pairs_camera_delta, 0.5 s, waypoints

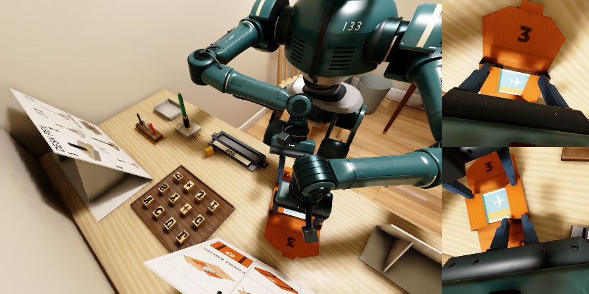R 187 92 617, -8 96 28, -92 -18 36, 25. L 195 173 559, 13 58 80, -93 -21 30, 92. Base. Camera 570, -8 -69 -72

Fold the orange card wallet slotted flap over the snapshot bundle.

R: position x=+48 y=-40 z=+43 rotation rx=+19.1 ry=+3.5 rz=-4.4 grip=+19 | L: position x=+2 y=+2 z=+0 rotation rx=+0.0 ry=+0.0 rz=-0.1 grip=+1 | base forward=+0 left=+0 turn_left=+0.0
